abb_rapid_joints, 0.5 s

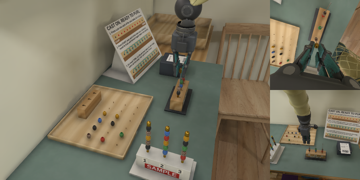R joints 155 10 1 120 -16 -35 -85, 627 -267 995, 0 0 -100, -100 -9 0, 15. Torso joints 603. Base. Camera 454 513 1443, 35 -75 -57, -91 -42 0
MoveAbsJ [154.6,9.7,0.9,120.2,-16.2,-35.1,-85.2], vmax, fine, tool0;
g_MoveTo 14.8;
Set_torso [602.8];
Set_base [0.0,0.0,0.0];

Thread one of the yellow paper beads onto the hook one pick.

MoveAbsJ [149.5,8.8,0.2,121.1,-16.1,-28.9,-85.4], vmax, fine, tool0;
g_MoveTo 9.2;
Set_base [0.0,0.1,0.0];
